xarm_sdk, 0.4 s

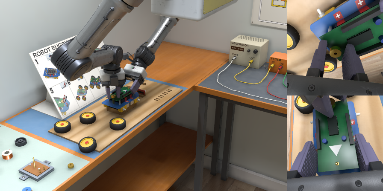R 341 -52 941, -1 82 -57, 100 1 0, 63. L 341 40 948, 0 0 -100, -66 -75 0, 28. Base. Camera -602 1199 1672, 51 -74 -44, -83 -56 -1
right.set_servo_cartesian([340.5, -51.5, 940.8, -180.0, -55.1, 90.3])
right.set_gripper_position(571)
left.set_servo_cartesian([340.8, 40.1, 948.0, -179.8, 0.2, -41.5])
left.set_gripper_position(257)
base.move(0.0, 0.0, 0.0)

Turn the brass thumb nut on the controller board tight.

right.set_servo_cartesian([340.7, -51.5, 940.8, -179.9, -55.1, 90.3])
right.set_gripper_position(430)
left.set_servo_cartesian([340.4, 39.7, 947.2, -179.9, 0.2, -0.7])
